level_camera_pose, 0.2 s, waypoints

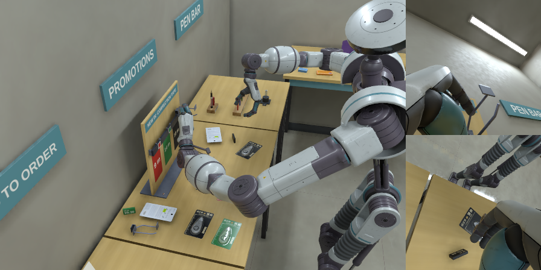R 173 1010 1729, -57 82 4, 60 45 -66, 64, tips 21 16 153, 30 100 155, 6 100 154. L -122 912 1546, -18 1 98, 1 100 -1, 25, tips 21 -25 153, 22 -86 154, 9 -55 84. Base. Camera 1183, -2 56 83, 100 4 0
R543753682443582504560545434064t500500500i500500500m500500500 L469728636482501598501600499025t500500500i500500500m500500500 B500500500

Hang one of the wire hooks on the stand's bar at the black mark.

Ri500499500m500501500 L469730636482501598500600500009t500496500i500504500m500500499
